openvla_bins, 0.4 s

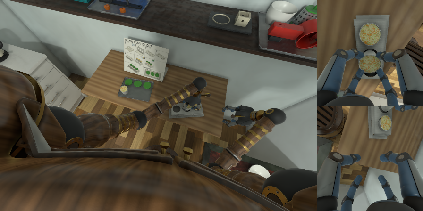R 506 74 872, -23 7 97, 68 -71 21, 84, tips 0 -52 179, 52 0 179, 0 52 178, -52 0 179. L 239 -5 967, 0 43 91, 74 60 -28, 60, tips 0 39 179, 40 0 178, 0 -41 179, -40 0 178. Camera 1822, 0 -43 -90

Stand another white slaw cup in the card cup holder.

128 128 128 128 128 128 111 128 128 128 128 128 128 128 128 128 128 128 128 129 139 151 128 128 128 59 128 128 128 128 128 128 128 128 128 128 128 128
